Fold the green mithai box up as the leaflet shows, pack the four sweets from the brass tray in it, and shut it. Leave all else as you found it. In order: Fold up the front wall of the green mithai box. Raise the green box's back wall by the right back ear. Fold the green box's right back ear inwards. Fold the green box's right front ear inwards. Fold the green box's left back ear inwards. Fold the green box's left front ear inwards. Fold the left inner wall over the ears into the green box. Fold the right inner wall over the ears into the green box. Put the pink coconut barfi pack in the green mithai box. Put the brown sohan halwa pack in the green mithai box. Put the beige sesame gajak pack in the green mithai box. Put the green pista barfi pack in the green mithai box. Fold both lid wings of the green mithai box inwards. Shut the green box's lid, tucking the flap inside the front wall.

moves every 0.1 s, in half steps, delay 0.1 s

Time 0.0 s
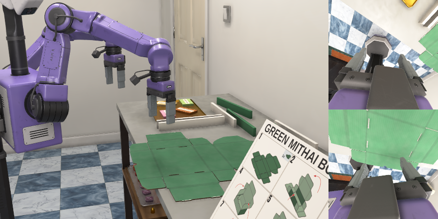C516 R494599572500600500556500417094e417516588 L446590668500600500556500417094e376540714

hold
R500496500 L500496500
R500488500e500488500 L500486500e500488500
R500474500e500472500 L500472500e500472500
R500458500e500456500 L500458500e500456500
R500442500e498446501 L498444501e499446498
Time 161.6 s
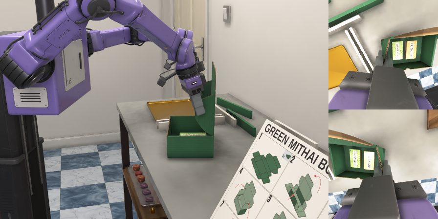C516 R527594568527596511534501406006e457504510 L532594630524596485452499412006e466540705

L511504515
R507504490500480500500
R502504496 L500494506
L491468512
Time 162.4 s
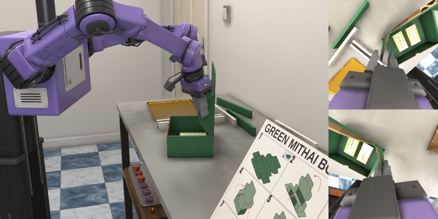C516 R528594565523596518559502419006e457509504 L531586637520595477429498430034e460540710

L521502553463550488500
L549520549451562485500
L562526546447568481504
L562528536443570477500
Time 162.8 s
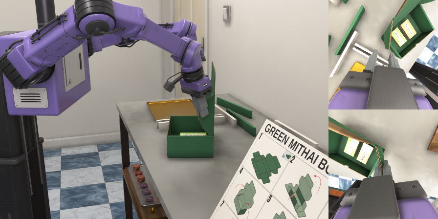C516 R528594565523596518558502419006e457509504 L533586645516588454413490451038e454544715

L557530519443570477500e540544472
L547536487443570477500
L534540460445566477500
L520532457459548482500
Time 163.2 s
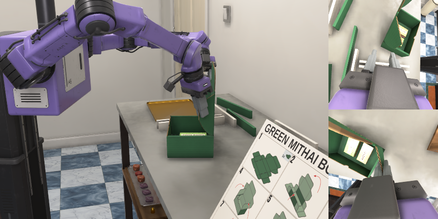C516 R528594565523596518558502419006e457509504 L541590648504571430402490485038e459548711

L512518471475528489500
hold
hold
hold
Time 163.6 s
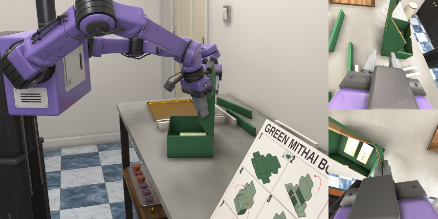C516 R528594565523596518558502419006e457509504 L543594642492557418400498508038e466554705

hold
L500502472
L495502446500500498505
L488500423
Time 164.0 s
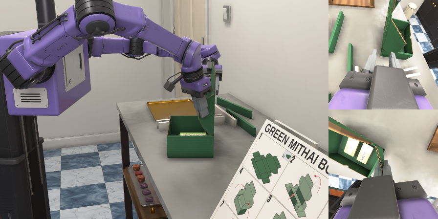C516 R528594565523596518558502419006e457509504 L543594639493557418400498508043e466554704

L481500417500500496497
L475500414
L475500418
L483500439
